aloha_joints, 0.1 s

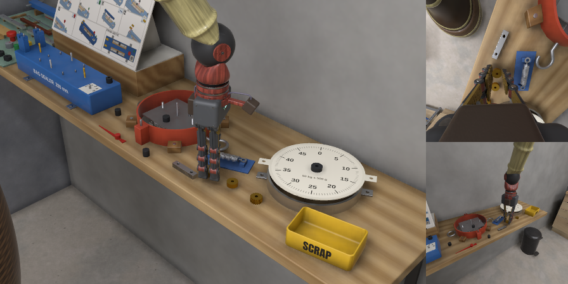R joints 30 29 36 82 0 33 -137, 542 -290 36, -1 1 -100, 96 29 -1, 22. Torso joints 313. Camera -236 -845 723, 68 48 -55, 58 -82 0
[0.518, 0.507, 0.636, 1.435, 0.005, 0.570, -2.386, 0.17, 0.313]

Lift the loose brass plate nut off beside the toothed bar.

[0.518, 0.522, 0.646, 1.430, 0.003, 0.543, -2.383, 0.13, 0.313]
